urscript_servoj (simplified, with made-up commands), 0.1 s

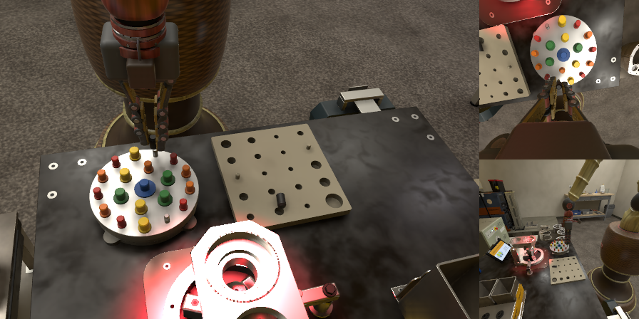R joints -14 10 40 100 0 30 2, 500 122 88, 0 0 -100, 22 -97 0, 11. Torso joints 143. Base. Camera 920 265 547, -65 0 -76, -10 99 8
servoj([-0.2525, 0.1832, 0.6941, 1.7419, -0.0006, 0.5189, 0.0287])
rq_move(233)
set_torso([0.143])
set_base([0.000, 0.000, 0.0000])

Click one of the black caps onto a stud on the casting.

servoj([-0.2537, 0.1900, 0.6986, 1.7395, -0.0003, 0.5099, 0.0299])
rq_move(255)
set_base([0.000, 0.000, 0.0002])
